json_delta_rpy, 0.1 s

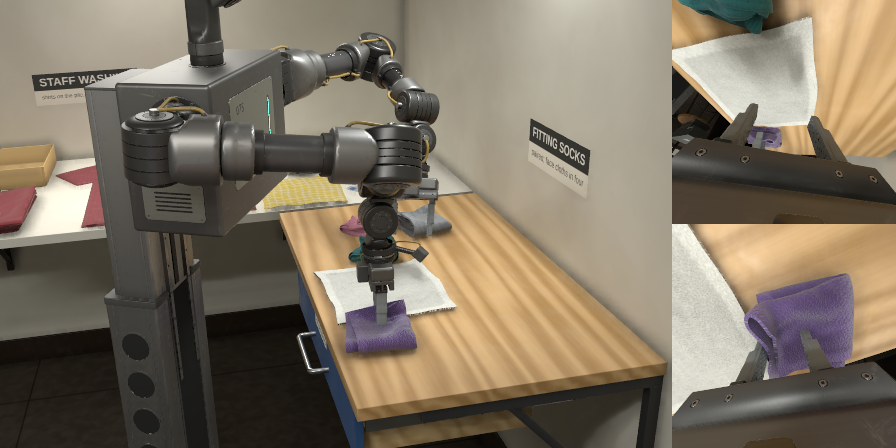R 355 62 838, 2 -6 -100, 33 -94 7, 46. L 372 325 919, 3 -42 -91, 100 6 0, 70. Base. Camera 677 -1340 1608, -26 89 -37, 96 27 -3

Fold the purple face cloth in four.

{"right": {"position": {"x": -0.7, "y": 1.4, "z": 1.2}, "rotation": {"roll": 0.9, "pitch": 0.5, "yaw": 0.0}, "grip": 0.44}}
